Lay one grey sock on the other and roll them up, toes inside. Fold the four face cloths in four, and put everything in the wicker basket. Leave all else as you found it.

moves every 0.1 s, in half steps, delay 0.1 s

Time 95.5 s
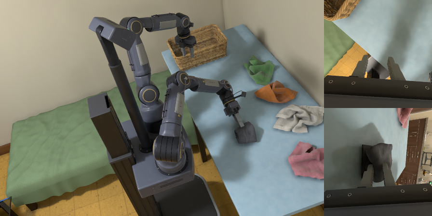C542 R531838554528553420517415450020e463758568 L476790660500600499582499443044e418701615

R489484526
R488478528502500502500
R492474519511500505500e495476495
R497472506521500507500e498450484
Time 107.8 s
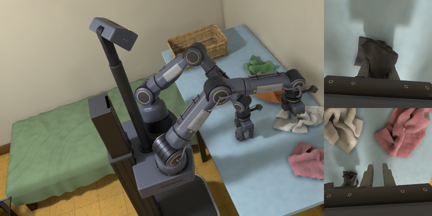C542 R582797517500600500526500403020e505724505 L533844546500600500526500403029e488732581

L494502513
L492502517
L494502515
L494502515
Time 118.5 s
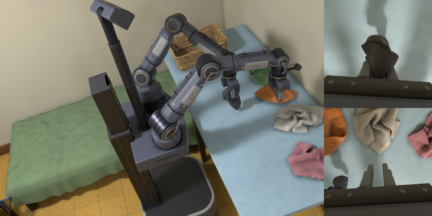C542 R577797555500600500526500403020e500723543 L526817594500600500526500403025e470717631

L493472521500508500500
L489454536500510500500
L486442546500514500500
L485432558500520500500
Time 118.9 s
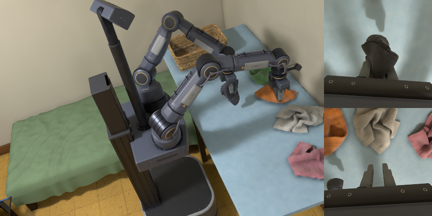C542 R577797555500600500526500403020e500723543 L524810599500600500520500402025e466715634

L483426569500522500500
L481430573500522500500
L483440573500522500500
L484450579500522502500
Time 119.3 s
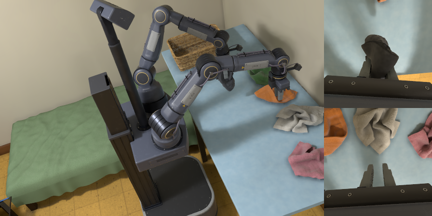C542 R577797555500600500526500403020e500723543 L521796614501600500504500400025e455709643

L484462579500522502500
L483472583504526499500
L483482585506530497500
L483486589508532497500
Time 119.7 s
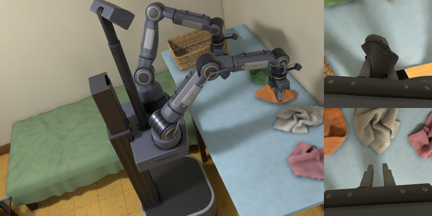C542 R577797555500600500526500403020e500724543 L518788631501600501486501401024e446707651

L484488591508532497500
L484488593508532497500
L484488597508532497500
L485490601507534495500
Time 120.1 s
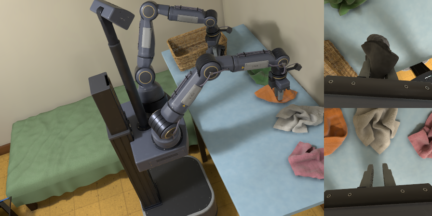C542 R577797555500600500526500403020e500724543 L515786651504600506463507407024e438706656

L485492601507534495500
L485492601508532497500
L487492599508532497500
L487494601508534497500
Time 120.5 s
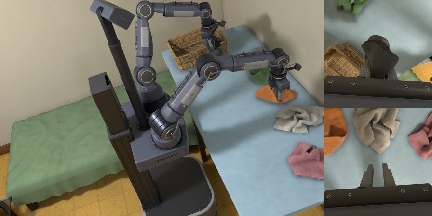C542 R577796555500600500526500403020e500724543 L512784673508599509443512419024e432706659

L489496600509534495500
L492498596509530493500
L494498596509528491500
L498498595507528489500
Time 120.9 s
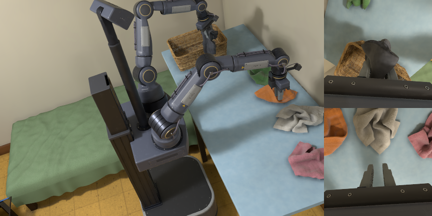C542 R577796555500600500526500403020e500724543 L510784695515598512426519435024e429707663

L500498595508528487500
L502500595508526487500
L504500592508526487500
L504500594508526487500
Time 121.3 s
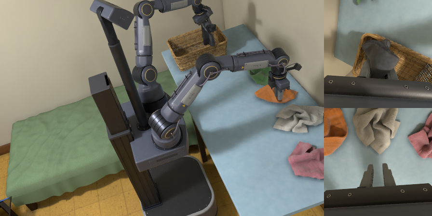C542 R577796555500600500526500403020e500724543 L511784715526596513417529452024e429710669

L506502592508526487500
L507502584506524487500
L507502572505520489500
L505500554505516491500
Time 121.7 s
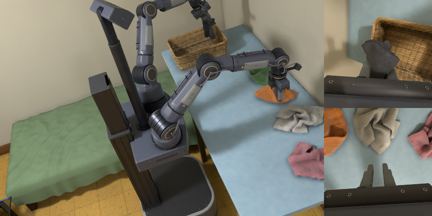C542 R577796556500600499526500403020e500724543 L513785735537592511413539469024e431717677

L503500536505512495500
L500498516504506497500
L501498504
hold
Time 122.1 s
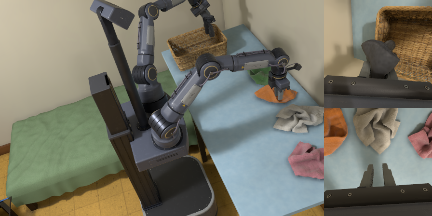C542 R577796556500600499526499403020e500723543 L514785742541591511412542476024e432723682

hold
L497498496
hold
hold
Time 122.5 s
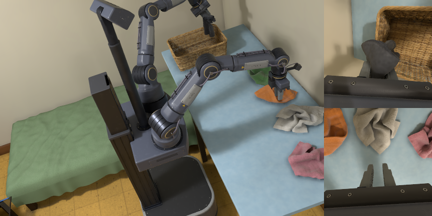C542 R577796556500600499526499403020e500723543 L514786742541591511412542476024e432723683

hold
hold
hold
hold
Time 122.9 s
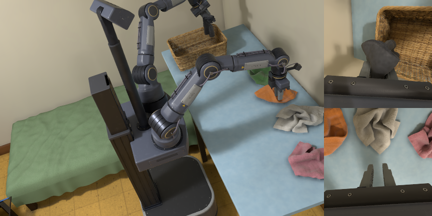C542 R577796556500600499526499403020e500723543 L514786742541591511413542476024e432723682

hold
hold
hold
hold
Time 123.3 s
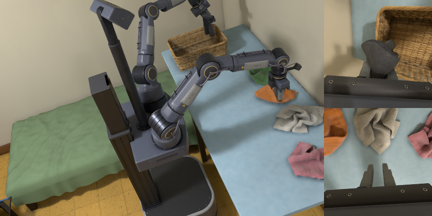C542 R577796556500600499526499403020e500723543 L514785742541591511413542476024e432723682

hold
hold
hold
hold
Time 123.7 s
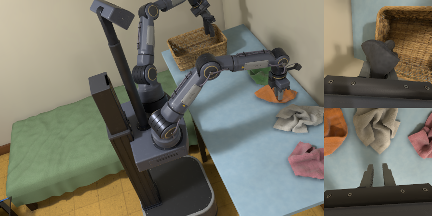C542 R577796556500600499526499403020e500723543 L514785742541591511413542476024e432723682

hold
hold
hold
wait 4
L504504497500500498500
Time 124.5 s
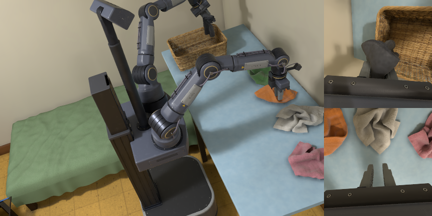C542 R577796556500600499526499403020e500723543 L514785742541591511413542476024e432723682

L508514499
L514528498501500496500
L518536500
L520544499501500494500
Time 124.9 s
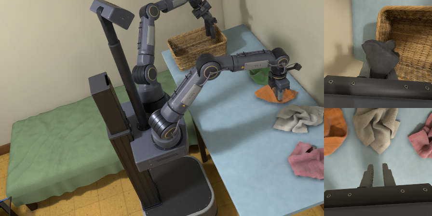C542 R577796556500600499526499403020e500723543 L516790742543590511413544476024e433724683

L522552499503502494500
L516554498503502494500
L512556498503500494500
L506556499501500494500
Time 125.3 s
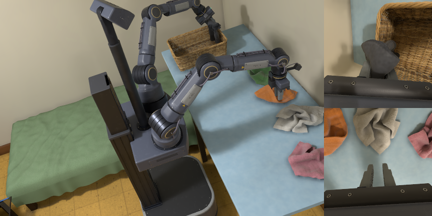C542 R577797556500600499526499403020e500723543 L520802742546588512415548478024e435728686

L501558496
L500554498502500498500
L494554497
L477542491
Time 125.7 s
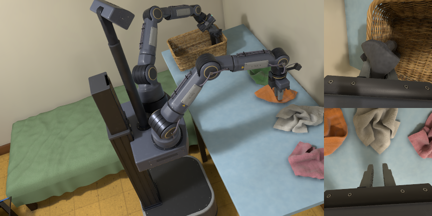C542 R577796556500600499526499403020e500723543 L521814742548587513416550478024e436732690

L458534485
L448530485500500500500
L448532485498500502500
L452536484499500504500
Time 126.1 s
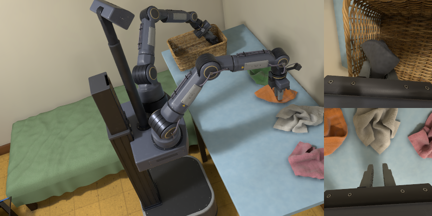C542 R576796556500600499526499403020e500723543 L513823740548587513416550478024e431732691

L454540486499500506500
L460538487496500515500
L468536490495500521500
L477528493496500519500
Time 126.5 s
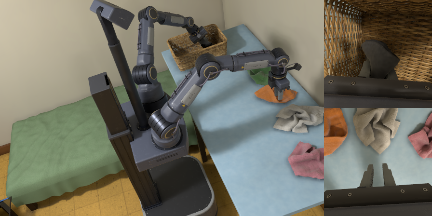C542 R576796556500600499526499403020e500724543 L504831738541591511413542476024e429732691

L483520494498500514500
L489508495
L496502497
hold
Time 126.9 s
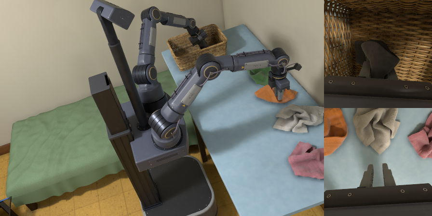C542 R577797556500600499526499403020e500724543 L501835737533594509409535476024e432734691

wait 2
L500496498
L501496496
hold
L499496496
hold
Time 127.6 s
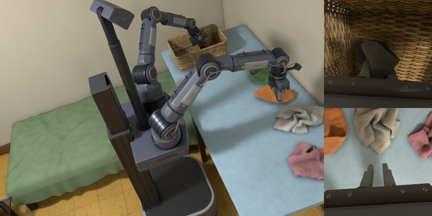C542 R577796556500600499526499403020e500724543 L501835737533594509409535476024e433733691

hold
L500498498498500500500
L502500500498500502500
L504502501499500506500
L508504503497500510500
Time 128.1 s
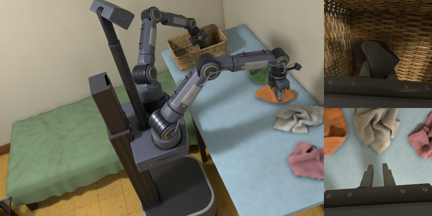C542 R577796556500600499526499403020e500724543 L501835737533594509409534475024e433734691

L513508504496500517500
L517510506494500519500
L517510506494500519500
L517510506494500519500
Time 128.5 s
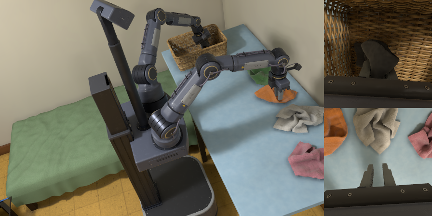C542 R577796556500600499526499403020e500724543 L504837738522597506406523475024e440738692

L517510506497502521500
L515508504496502519500
L510504503498500512500
L506502501499500508500
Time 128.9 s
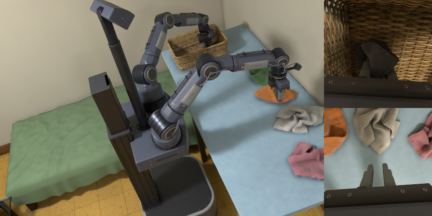C542 R577796556500600499526499403020e500723543 L508840740508600502404509475024e450747692

hold
hold
hold
hold
hold
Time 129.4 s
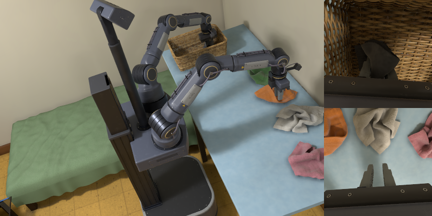C542 R577796556500600499526499403020e500723543 L509840740505600501403505475024e453749692

L496500499
hold
L498500498
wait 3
L498498498500500500540
L498498498500500500540
L498498498500500500540
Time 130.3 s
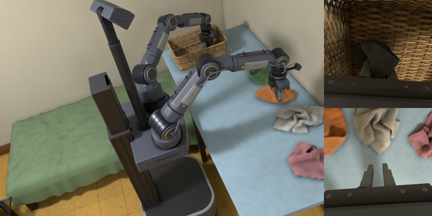C542 R577796556500600499526499403020e500723543 L509841740505600501403505475024e453749692

L499498496500500500540
L499498496500500500540
L500498498500500500527
L498498498
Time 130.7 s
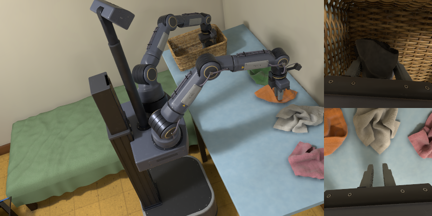C542 R577796556500600499526499403020e500723543 L509841740505600501403505475064e453749692

hold
hold
hold
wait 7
L498484498
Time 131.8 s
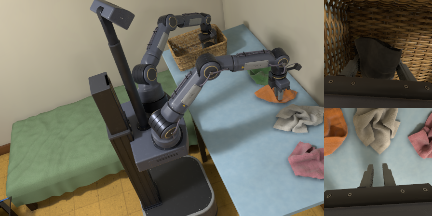C542 R577796556500600499526499403020e500723543 L509841740505600501403505474075e453749692

L498466498
L497448496
L496436497
L494430497500498498500
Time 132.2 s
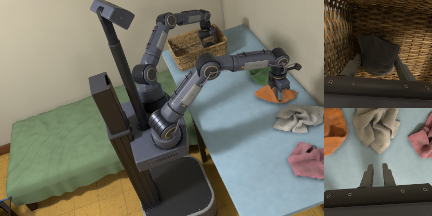C542 R577796556500600499526499403020e500723543 L508833740505600501403505474075e452746691

L494430497502498498500
L489432495
L487432494
L483434494500500498500
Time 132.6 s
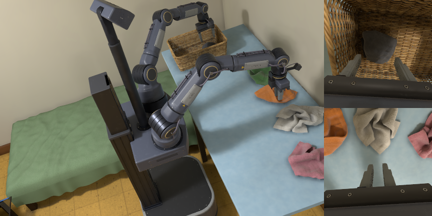C542 R577796556500600499526499403020e500723543 L507819740506600502404506474075e448738688

L479434493499500496500
L473434491
L472440490502500498500
L477450491
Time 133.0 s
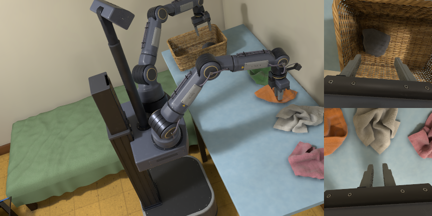C542 R577796556500600499526499403020e500723543 L502805739508600502404508474075e443730685

L481464492
L489480495
hold
hold
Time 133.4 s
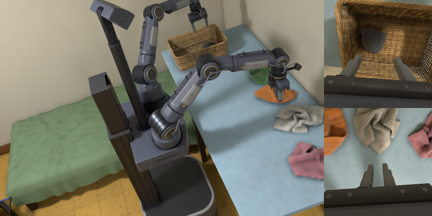C542 R577796556500600499526499403020e500724543 L499799738508600503404509474075e439725683

hold
hold
L505496489500496500493
L509492479500490500500
L517488463500482500500
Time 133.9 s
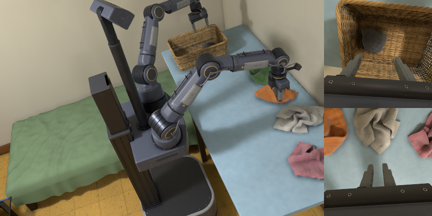C542 R577796556500600499526499403020e500723543 L500799736508600502404508472075e439725682

L522486453500476500500
L529482444498472502500
L531484442498468502493
L534486437498466502500
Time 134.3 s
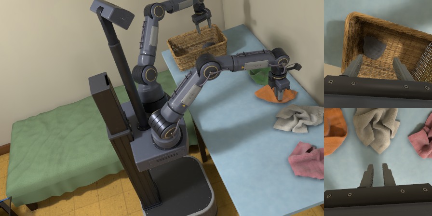C542 R577796556500600499526499403020e500723543 L505796727507600503411507455062e440722678

L534486437498466502493
L533490441498466502500
L533494443498466500493
L533498441498466500500
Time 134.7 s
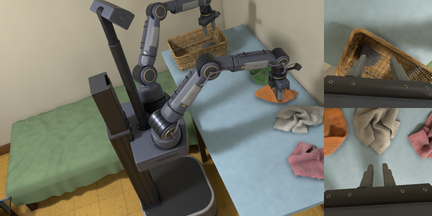C542 R577796556500600499526499403020e500723543 L513794714504600503426506433048e444719673

L533498441498464500493
L533498443498466500500
L533500445498466500493
L531502445498466500500
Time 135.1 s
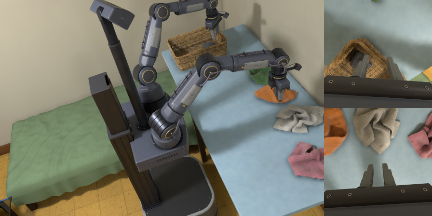C542 R577796556500600499526499403020e500723543 L520794702503600503445504416034e448718668

L531502445498466500497
L531502445498466500500
L533504447498466500500
L533506447498466500500
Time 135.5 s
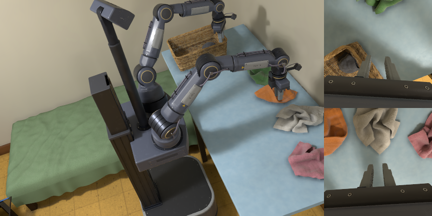C542 R577796555500600499526499403020e500723543 L528795691502600502468503405030e453718664

L532506449498466500500
L530508450498466500500
L532508449498466500500
L532510451498466500500
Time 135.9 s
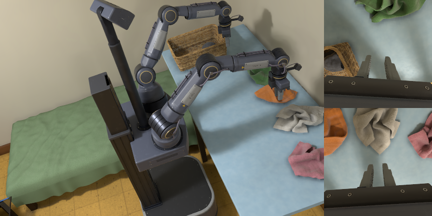C542 R577797555500600499526500403020e500723543 L535797680501600501493501400030e460719659

L530512454498466500500
L527514458498468500500
L524512465500474500500
L518510471500480500500
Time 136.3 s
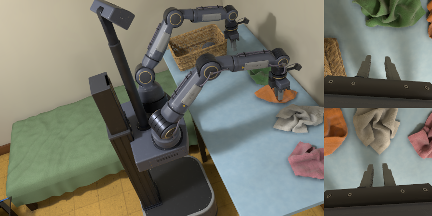C542 R577797555500600499526500403020e500723543 L541800671501600500517500401030e466721655

L511508478500486500500
hold
hold
L498498500
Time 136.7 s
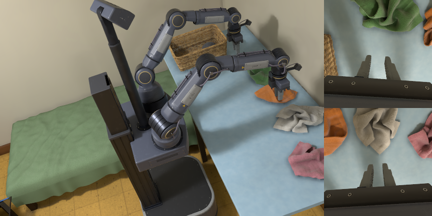C542 R577797555500600500526500403020e500723543 L544801667500600500526500403030e469723652

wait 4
L498498500
hold
hold
hold
R492502513502496498508 L501504504500500498497
R484506530503490494500 L503510508499500496500
